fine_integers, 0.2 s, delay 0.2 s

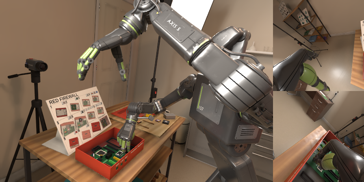R 418 -139 49, 0 0 -100, 54 84 0, 0, tips 12 44 124, 23 45 124, 5 52 124, -10 41 59, -22 41 54. L 577 121 478, 0 0 -100, -100 0 0, 96, tips 15 12 123, 21 -106 124, 4 -106 125, -13 -107 122, -28 -104 102. Base. Camera 610 605 568, -26 -93 -25, -96 24 11
41800,-13886,4901,8916,30103,20,0,1233,4364,12364,2301,4527,12389,531,5207,12387,-1016,4110,5902,-2173,4085,5393,57713,12126,47824,22214,-22206,-31,9600,1506,1198,12309,2108,-10565,12424,399,-10618,12530,-1253,-10691,12154,-2813,-10437,10222,0,0,0

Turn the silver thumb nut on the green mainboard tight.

41665,-13814,4247,21633,22791,-97,0,1629,5467,11976,2184,4243,12294,523,4820,12344,-1008,4279,5586,-2162,4150,5151,57782,12130,47803,22213,-22197,-25,9600,1506,1198,12309,2108,-10565,12424,399,-10618,12530,-1253,-10691,12154,-2813,-10437,10222,-7,-7,-2
